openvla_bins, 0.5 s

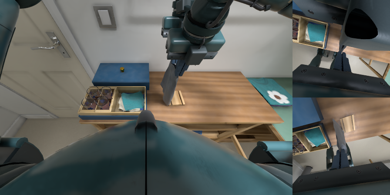R 104 -137 354, 0 75 66, 100 -1 1, 2. L 106 -83 313, 0 41 91, 100 -1 0, 2. Base. Head 0 54. Camera 475, 0 -59 -81

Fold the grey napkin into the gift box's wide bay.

128 128 128 128 128 128 0 128 128 128 128 128 128 0 127 168 128 128 128
